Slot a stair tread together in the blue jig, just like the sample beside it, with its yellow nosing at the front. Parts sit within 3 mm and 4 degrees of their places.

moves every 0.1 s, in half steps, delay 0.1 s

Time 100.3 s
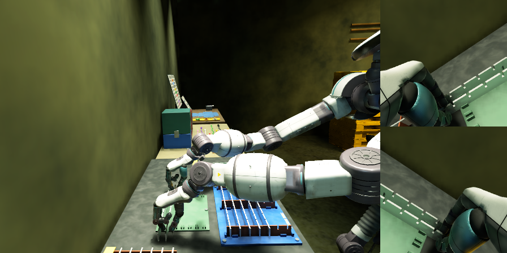C512 R476634529489599502401489503000t521543653i524573655m509554593e607593586 L473632447488599500599512497001t521457653i524426654m509446593e611569400

hold
hold
hold
hold
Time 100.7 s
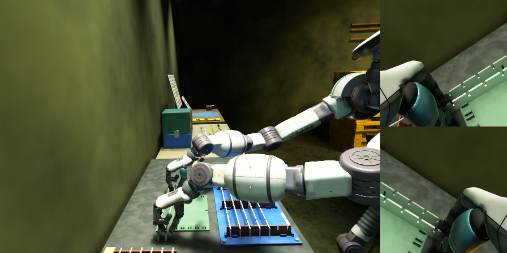C512 R476634529489599502401489503000t521543653i524573655m509554593e607593586 L473632447487599500599513497001t521457653i524426654m509446593e611569400

hold
R498500502t500504500i500497500 L498502502t500496500i500502501
R496500501t500505500i501495500 L496502501t500495500i500503501
R496500499502500502500t500505500i501495500 Lt500495500i500504500
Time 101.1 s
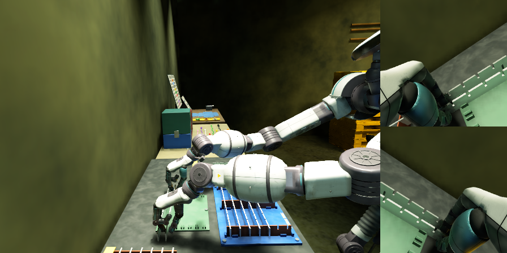C512 R475634530489599502401489503000t521546653i524571655m509554593e607593586 L473633447488599500599512497000t521455653i524427655m509446593e611569400

Rt500505500i501494500 Lt500495500i501507500
R500502500500500500500t501506498i501494498 Lt500495500i501506500
Rt502519492i503480491m500500497 Lt500494498i501507498
Rt504532485i506468484m500499496 L500500500498500500500t502481492i503520491m500500497
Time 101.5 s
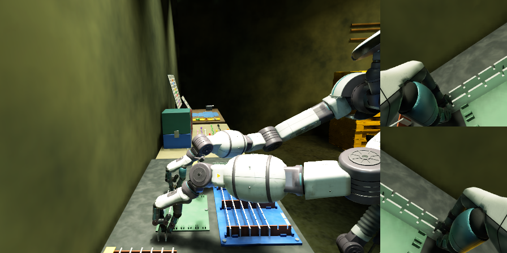C512 R475635530488599502401488503000t522548653i525568655m509554592e607593586 L473633447487599500599513497000t521452654i525432656m509446593e611569400

R500498500t505536482i507465481 Lt504467484i506532483m500501496
R500488500m500500496 L500490500t505464482i507535481
R500476500m500500496 L500476500t505464483i508536481m500500496
R502450498m500500496 L502450500i507536481m500500496
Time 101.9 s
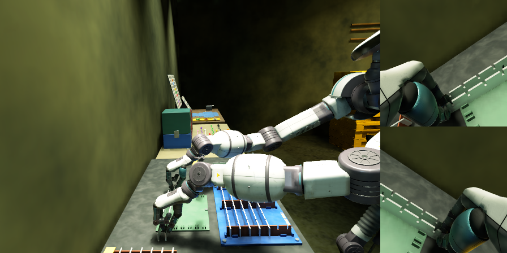C512 R475633530488599502401488503000t522550652i525567655m509554587e607593586 L473631447488599499599512497000t522450653i525433655m509446589e610568400

R512434500m500500496e491478519 L510432500m500500496e503468478
R541432498 L538430500m500500496e521466455
R571446499m500500496 L571444500e540478435
R593470498 L593470498m500500496e556492425
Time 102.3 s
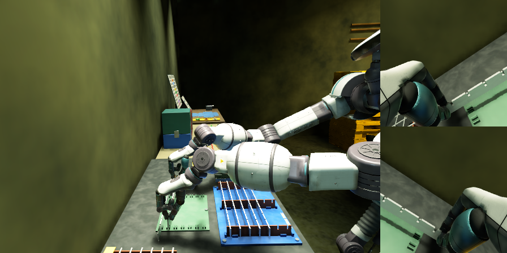C512 R483620529488599502401488503000t522550652i525567655m509554583e608592593 L481618447487599499599513497000t522449653i525432655m509446583e615562391

R604488497m500501497 L604488497e560496426
R606500496 L606500496m500499497e563498431
R606502498 L606502496e564498437
R606500498m500501499 L604500497e561492442
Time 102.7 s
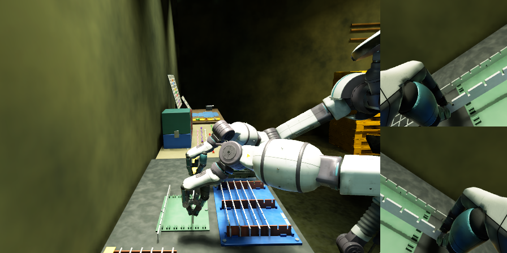C512 R505618529487599502401487503000t522550652i525567655m509555580e617601605 L503616446486599499599514497000t522449653i525432655m509445580e629562376

R606500498 L606502498m500499499
R606502498 L606500498
R606500496 L606500496
R606502496e538522532 L606502496e564486453
